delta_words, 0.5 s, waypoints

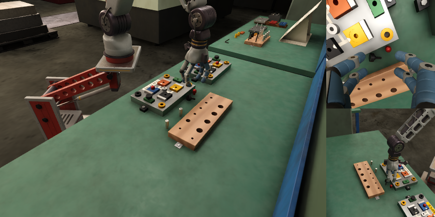R 142 412 742, 0 100 1, 88 0 47, 55, tips 18 -36 147, 18 35 147, -18 35 146, -18 -35 147. Base. Camera 503, 1 61 79, 100 -2 0

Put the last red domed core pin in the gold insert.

R right 28 down 32 away 8 ccw 24 open 1t500499500i500501500m500500500r500500500 B500500500
